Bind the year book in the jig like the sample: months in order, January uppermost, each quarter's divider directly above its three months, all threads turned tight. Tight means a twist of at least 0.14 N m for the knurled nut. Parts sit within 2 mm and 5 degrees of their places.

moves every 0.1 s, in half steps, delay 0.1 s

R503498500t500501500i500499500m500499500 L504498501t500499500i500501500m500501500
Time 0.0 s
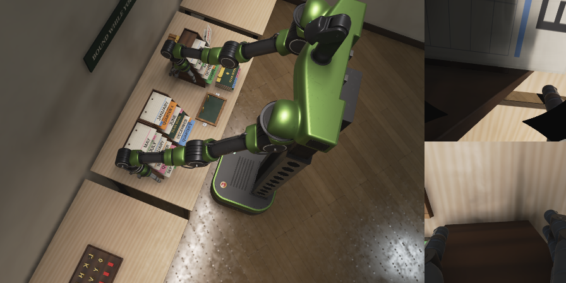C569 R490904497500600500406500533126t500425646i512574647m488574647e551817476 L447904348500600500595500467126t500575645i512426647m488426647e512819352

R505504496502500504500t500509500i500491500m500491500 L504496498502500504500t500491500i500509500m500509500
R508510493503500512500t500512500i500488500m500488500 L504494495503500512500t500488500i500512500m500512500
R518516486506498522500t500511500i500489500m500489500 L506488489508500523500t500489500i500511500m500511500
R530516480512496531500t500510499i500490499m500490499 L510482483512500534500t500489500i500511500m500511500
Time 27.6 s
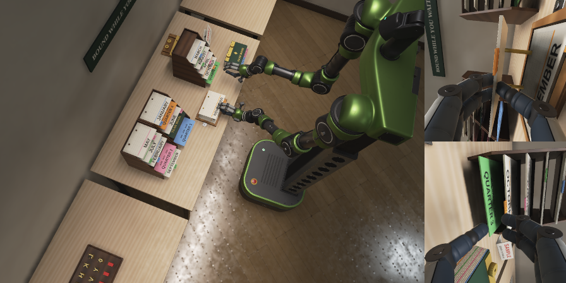C569 R556905513415542532461409515018t500482645i512517647m488517647e672844461 L545911453407493535493600503000t500508644i512493646m488494646e627843373

L501506498
hold
hold
hold
R485498486 L501502498496500492500
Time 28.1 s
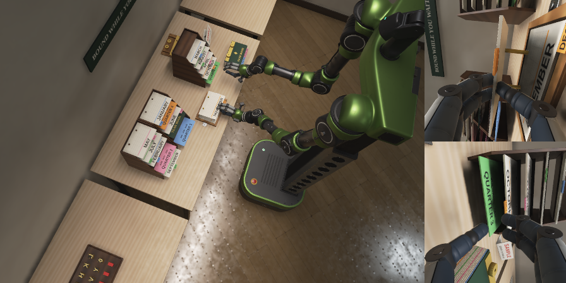C569 R556905513415542532461409515018t500482645i512517647m488517647e672844461 L545913453407493535493600502000t500508644i512493646m488494646e626842375

R464500475 L500506497494500485500
R432504464 L498512499490500473500
R412506461 L497518498486500465500
R412510477 L498520499484500458500
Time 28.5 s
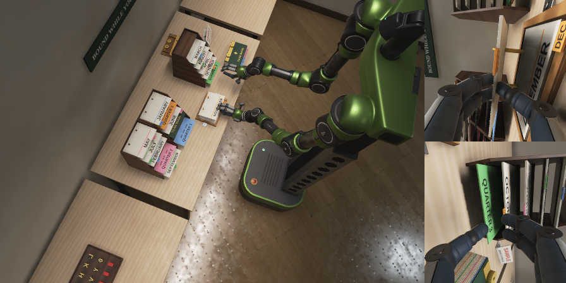C569 R551906510415542532461409515018t500482645i512517647m488517647e668844462 L545914453406501535501600499000t500508644i512493646m488494646e627843373

R428508493 L500522500484500455500t500486494i500513494m500514494
R456506505 L500520500484500458500t500495498i500504498m500505498
L502518501486502462500t500500499i500499500m500499500
L504510501490502473500t500501499i500497500m500497500
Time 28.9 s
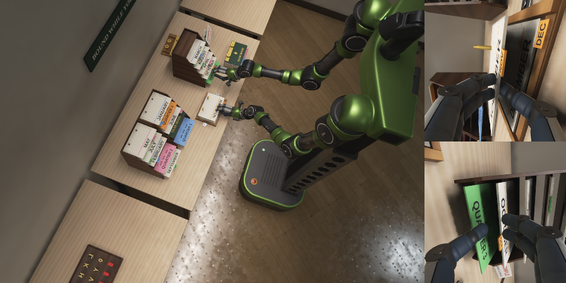C569 R538907507415542532461409515018t500482645i512517647m488517647e657843466 L544918453410526533525596491000t500509645i512494645m488494646e627843371

L511504498494502481500t500498499i500500501m500499500
L522498491496500489500t500499499i500499500m500499500
L531496486498500493500t500505500i500494500m500493500
L538496483498500496500t500509500i500492500m500490500
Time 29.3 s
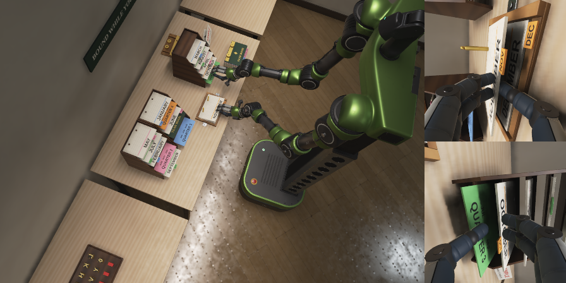C569 R537907508415542532461409515018t500482645i512517647m488517647e656843466 L545920453414540533537592486002t500511645i512491646m488491646e626843371

L538496483498500496500t500509500
L527496490t500504500m500496500
L515498494t500500501
hold
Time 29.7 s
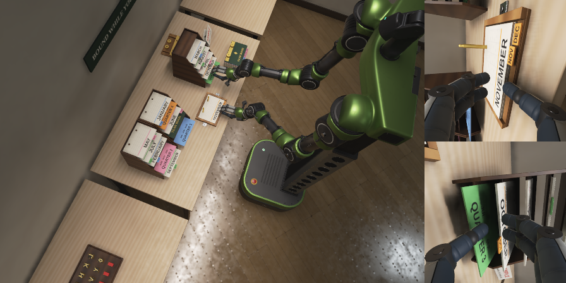C569 R537907508415542532461409515018t500482645i512517647m488517647e656843466 L551920451415542532540591485019t500519645i512484646m488482646e629844367

hold
hold
R501498498
R494498501 L493492492
R481498506 L480480483
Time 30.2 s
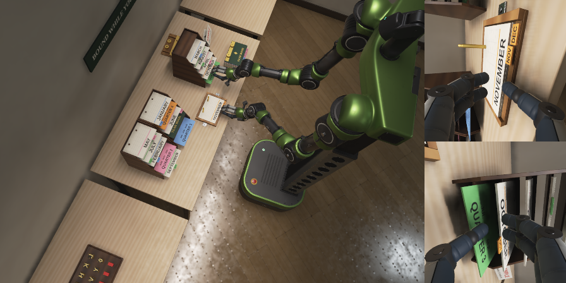C569 R537907508415542532461409515018t500482645i512517647m488517647e656843466 L552920451415543532540591485018t500518646i512483646m488482646e629844367

R469500512t500502499i500498499m500498499 L460462467
R460500513t500508497i500493497m500493497 L437442450
R467498510504500505500t500504500i500495500m500495500 L420428440
R481492506506500515500t500502501 L414420435
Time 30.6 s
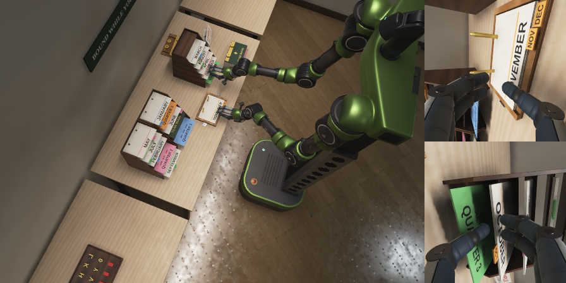C569 R532908510415542532461409515010t500486644i512514645m488513645e651842468 L544913445416543532540590485018t500518646i512483646m488482646e630844364

R493490502511500526500t500501502i500498502m500498502 L411420431
R499486502512502534500t500503501i500496500m500496500 L411418431
R501488498514502535500t500504500i500495500m500495500 L410420430
R501490498512500531500t500505500i500494500m500494500 L407422431
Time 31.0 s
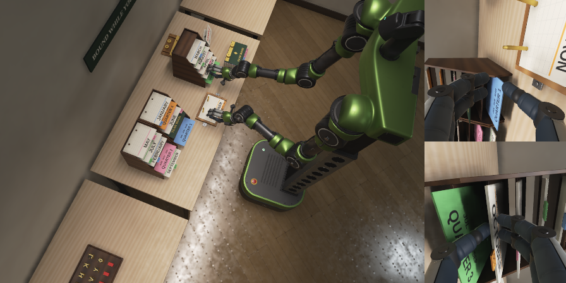C569 R530906510411530534472405511006t500487646i512511647m488511647e652842468 L531901435416543533540590485018t500518646i512483646m488482646e631844360

R511494496511500526500t500505500i500495500m500495500 L405428429
R528496489507500520500t500505498i500497498m500496498 L403430430
R555496476508500519500t500513493i500491495m500490495 L402436427
R584494465509500522500t500520488i500485492m500484491 L401438426
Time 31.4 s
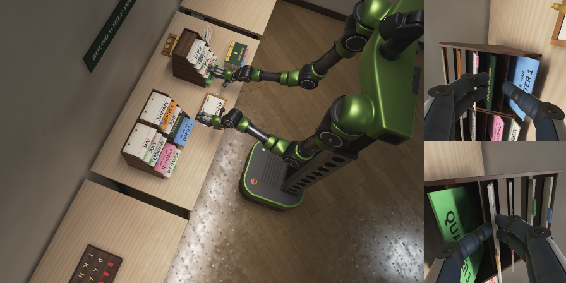C569 R531905510408514536487401505000t500490646i512507647m488507648e655843467 L515889424416543533540590485018t500518646i512483646m488482646e628844361

R607494457509500522500t500521488i500484492m500483491 L410446430
R619492451i500483492m500482491 L426456442
R609484441503500510500i500483491 L450472460
R585472426 L474484478
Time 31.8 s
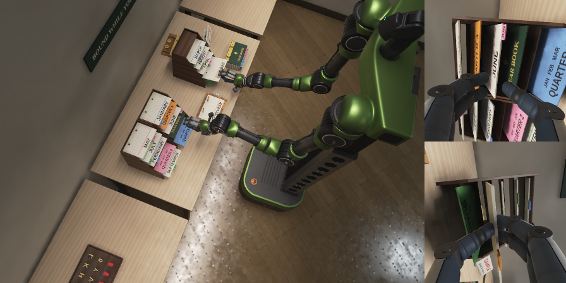C569 R547904504407502536498400501000t500492644i512507646m488507646e671844461 L500880412416543533540590485018t500518646i512483646m488482646e620843363

R548472409502500504500
R509482394504500505500
R479494384502500507500
R463504380502500507500
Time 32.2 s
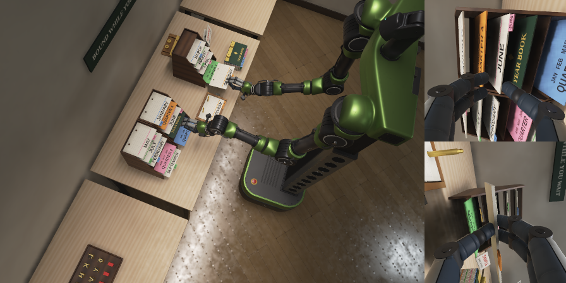C569 R557900487407499536501400499000t500492644i512507646m488507646e685843460 L496878409415543532540591485018t500518646i512483646m488482646e617843364

R455508379502500507500
R454512381502500507500
R456514382502500507500
R459514382501498506500
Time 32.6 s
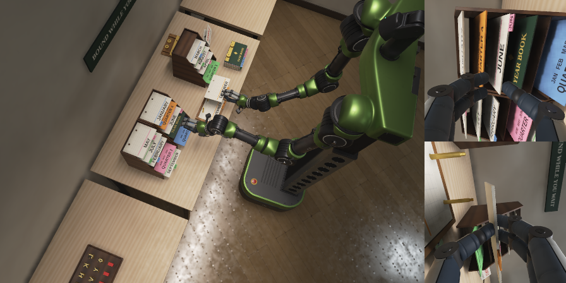C569 R550902470407496536504400498000t500492644i512507646m488507646e677844463 L496878409415543532540590485018t500518646i512483646m488482646e617843364

R466514392
R473512412
R484510441
R492504467500500500500t500519490i500482491m500481490
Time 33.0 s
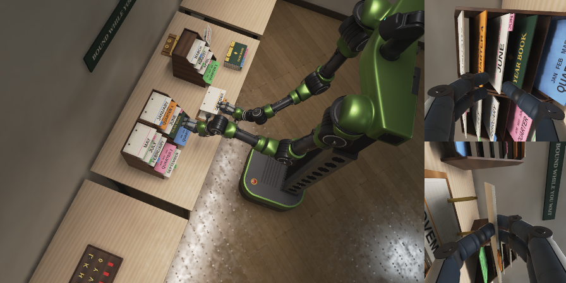C569 R544904452407493536506400498000t500492644i512507646m488507646e665844459 L496878409415543532540590485018t500518646i512483646m488482646e617843364

hold
hold
hold
hold
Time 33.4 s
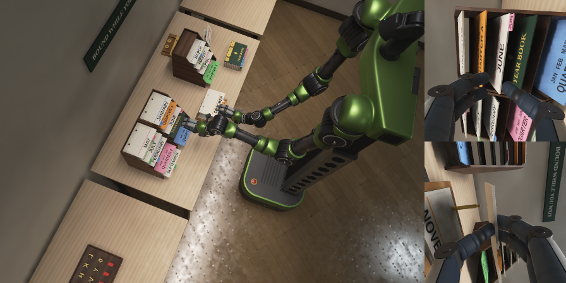C569 R543905447407493536506400498000t500492644i512507646m488507646e662844457 L496878409415543532540590485018t500518646i512483646m488482646e617843364

R502500501
hold
L503498502
hold
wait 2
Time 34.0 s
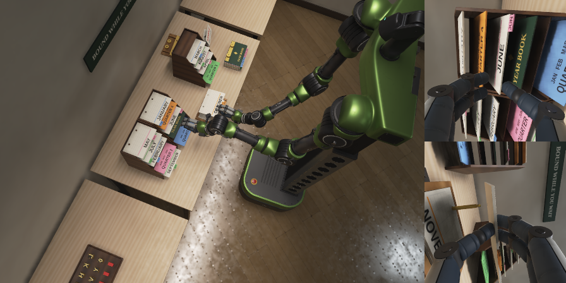C569 R543905447407494536506400498000t500492644i512507646m488507646e662844457 L496878409415543532540590485018t500518646i512483646m488482646e617843364

hold
R503508500503502500500
R504518501504504498500
R504518501
R503514500
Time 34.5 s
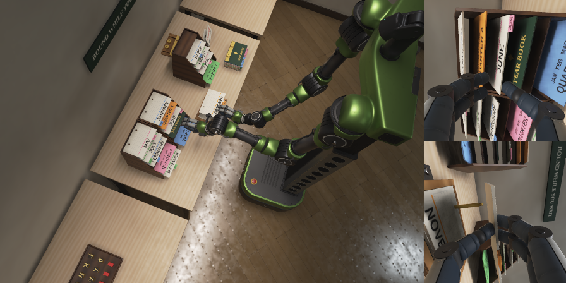C569 R543907448407494537505400496000t500492644i512507646m488507646e660844457 L496878409415543532540590485018t500518646i512483646m488482646e617843364

R503514500
R503520500
R503524500
R502524501
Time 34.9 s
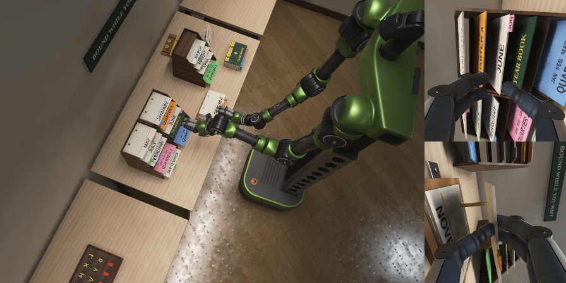C569 R543909448407494537505400496000t500492644i512507646m488507646e658843456 L496878409415543532540590485018t500518646i512483646m488482646e617843364

R500516500
hold
hold
R503500500
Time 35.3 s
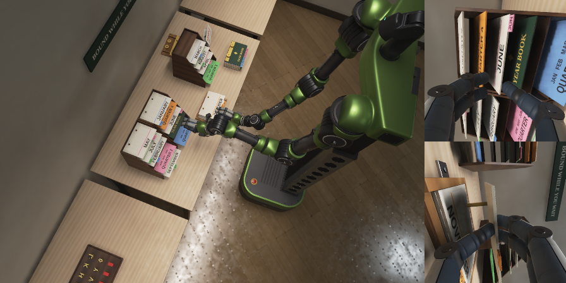C569 R543913448407494537505400496000t500492644i512507646m488507646e655843454 L496878409415543532540590485018t500518646i512483646m488482646e617843364

L503498500
hold
R502500501498500496500t500518491m500481489 L497498508
R500502500494500491500 L490500520
R499508502490500480500 L473502540
R499512502486500472500 L452506554
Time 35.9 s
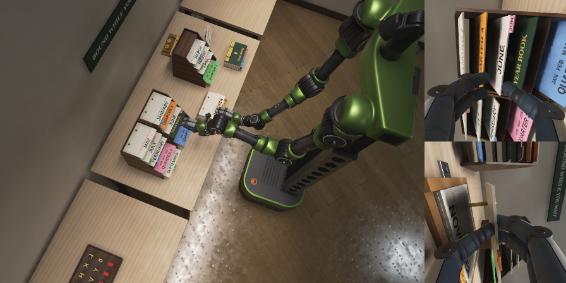C569 R543913448407495537504400497000t500492644i512507646m488506646e656843455 L496878410415543532540591485018t500518646i512483646m488482646e616842364

R500518503482500464500 L441508556
R500520500481500458500 L443510542
R500520497481500458500t500509496i500491496m500490495 L458506526
R500518497482500461500t500501500i500500501m500499500
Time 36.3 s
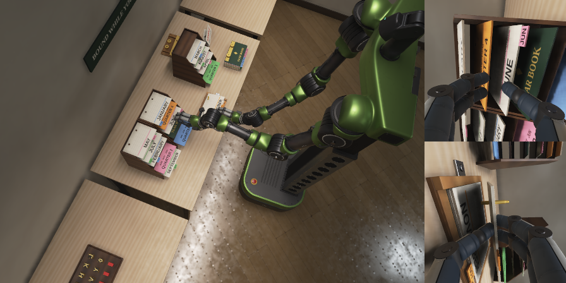C569 R543917448409517537484401506000t500492644i512507646m488506646e658843456 L487880419415542532540591485018t500518646i512483646m488482646e606839369

R504512495486498469500t500499500i500502500m500501500
R506506495491498478500t500498500i500503500m500503500
R515500494494500488500t500501499i500501499m500500499
R526498492496500492500t500500499i500501500m500501500
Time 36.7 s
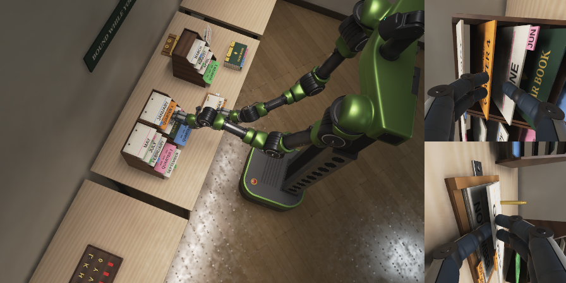C569 R543920447414537534465407514002t500489645i512509647m488508647e657843457 L484880420415543532540590485018t500518646i512483646m488482646e603838371

R536496489t500493500i500507500m500507500
R541496486498500496500t500490500m500509500
R535496486t500492500 L503498500
Rt500498500i500504500m500504500
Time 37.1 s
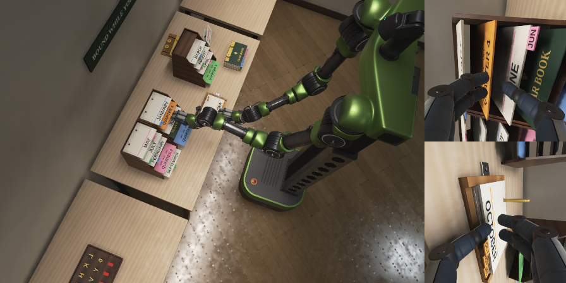C569 R548920446415541534462409515012t500484645i512513646m488513646e661844458 L484880420415543532540590485018t500518646i512483646m488482646e603838371

hold
hold
hold
R500486520 L488498506
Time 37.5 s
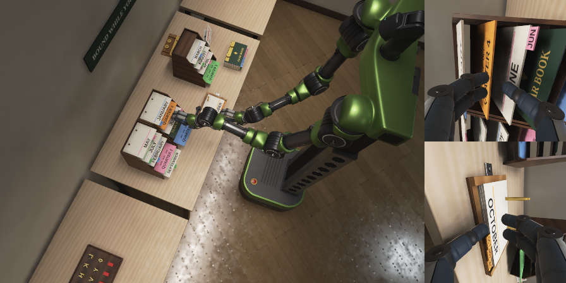C569 R550919445416542534461409516018t500482645i512517646m488517646e663844459 L484880420415543532540590485018t500518646i512483646m488482646e603838371

R497472540 L477498510t500498500i500502500m500503500
R493452572 L466500515t500494498i500504499m500504499
R490440597 L465500516500500503500t500497500i500503500m500503500
R488434616 L473496512504500511500t500495500i500504500m500504500
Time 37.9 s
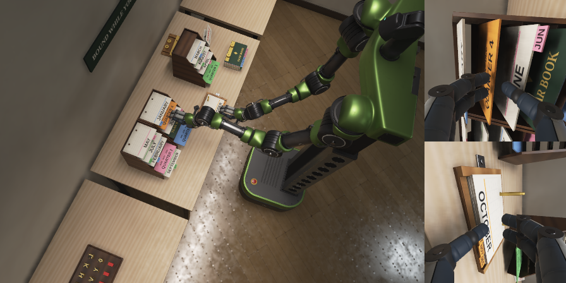C569 R549917449416542534461409516018t500482645i512517646m488517646e666844460 L481880421415542532540591485016t500517646i512484646m488484646e600837372

R488434623 L486492505509500522500i500504501m500504501
R487438628502498501500 L497490500512500531500t500496500i500504500m500504500
R489442629 L501486498514500535500t500495500i500505500m500505500
R487446630 L503488500513500532500t500495500i500505500m500505500
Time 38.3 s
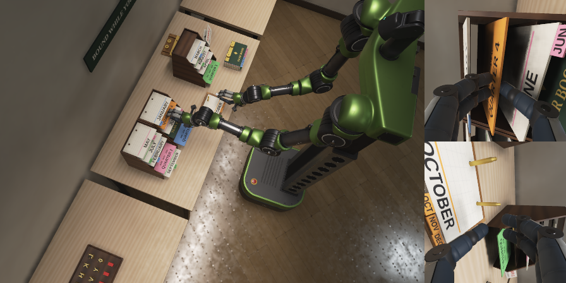C569 R546905470415542533461409516018t500482645i512517646m488517646e670844462 L476880423412533534531594488006t500511645i512489647m488488647e600836372

R486450632 L506492499511500528500t500495500i500505500m500505500
R483452632 L523496492509500524500t500499500i500501500m500501500
R485454634 L546496482509500522500t500491495i500507496m500507496
R485452634500500500500 L581494468509500522500t500483490i500513493m500513493
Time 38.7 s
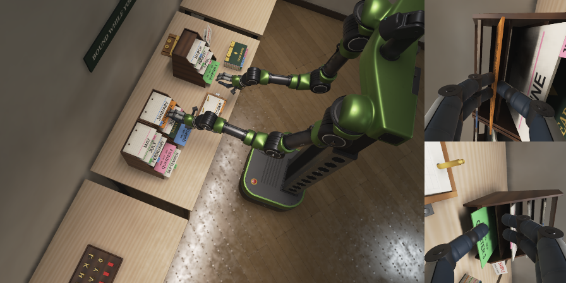C569 R543897492415542532461409515018t500482645i512517646m488517646e668844462 L477878423408515535514599495000t500509646i512492648m488491647e605839370

R489454629 L610492457509500522500t500478487i500518491m500518491
R490460610 L628494456507500518500
R494470585 L635496463506500512500
R496480552 L632506494504500508500t500481489
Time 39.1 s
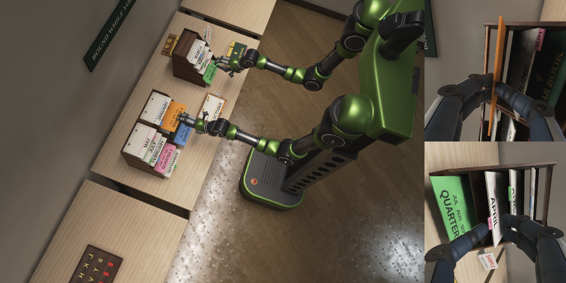C569 R540889514415542532461409515018t500482645i512517646m488517646e661844466 L493877417407503535503600499000t500506644i512492646m488492646e622843363

R498490526 L624518528502500507500i500518491
L614538558502500507500
L602552574502500507500
L593566582502500507500
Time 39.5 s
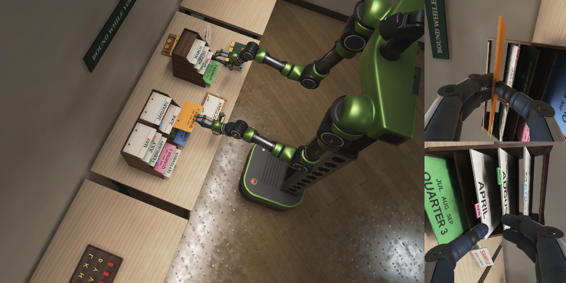C569 R540887521415542532461409515018t500482645i512517646m488517646e658843468 L514880420406498535499600501000t500506644i512492646m488492646e638844355

L584574585502500507500
L579578589502502507500
L576578589504502505500
L579574589504500505500
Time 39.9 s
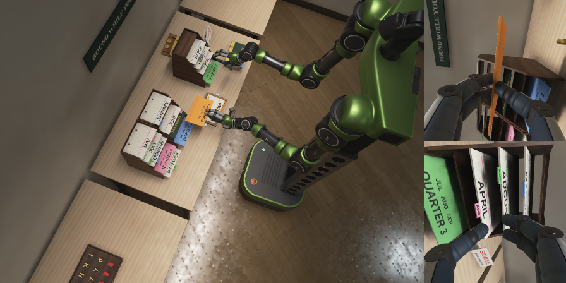C569 R540887521415542532461409515018t500482645i512517646m488517646e658843468 L528892434406494535495600502000t500506644i512492646m488492646e636844356

L578566586
L571548575
L558528559
L539512534
